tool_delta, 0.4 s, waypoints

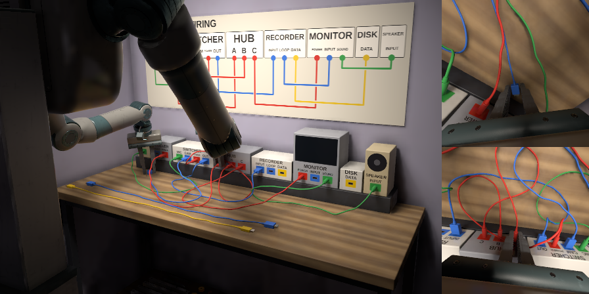R -18 430 1474, 12 97 23, -84 -3 54, 11. L -304 500 1628, 3 97 23, -98 7 -18, 28. Base. Camera 515, -1 24 97, 100 3 0

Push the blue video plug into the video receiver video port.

R497500502500499500489 L499500502500500500472
